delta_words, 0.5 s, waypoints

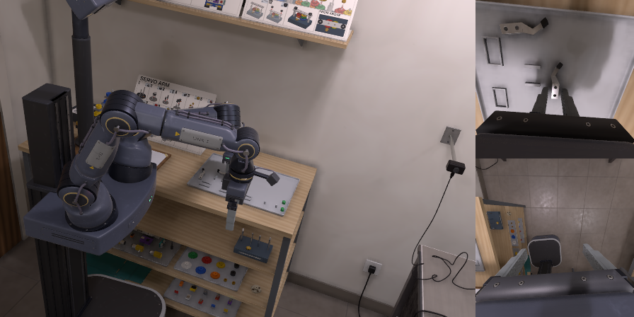R 92 777 975, 0 100 0, -23 0 -97, 110. L 103 1111 1679, 0 100 0, 35 0 94, 25. Base. Camera 1136, 7 52 85, 99 -13 0

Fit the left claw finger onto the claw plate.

L down 6 tipaway 0 close 25 B500500500
